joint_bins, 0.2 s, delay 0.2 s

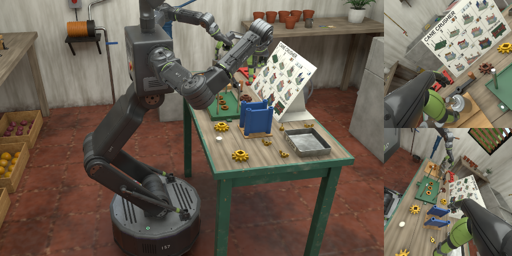R joints 104 86 -71 104 124 -93 -34, 347 -364 1117, -2 0 -100, 45 89 -1, 96, tips 15 -12 123, 24 105 124, 6 106 125, -10 41 66, -22 39 60. L joints 107 63 -102 119 72 -63 49, 473 220 984, -2 0 -100, -97 23 2, 69, tips 15 -4 125, 23 -88 125, 7 -89 125, -10 -41 66, -22 -39 59. Torso joints 380. Base. Camera -231 -1501 1615, 25 83 -50, 96 -29 0

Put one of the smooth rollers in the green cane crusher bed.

128 128 128 128 128 128 128 255 128 128 128 128 128 128 128 128 128 128 128 128 128 128 128 125 129 127 128 125 132 129 182 128 128 128 128 128 128 128 128 128 128 128 128 128 128 128 128 128 128 128
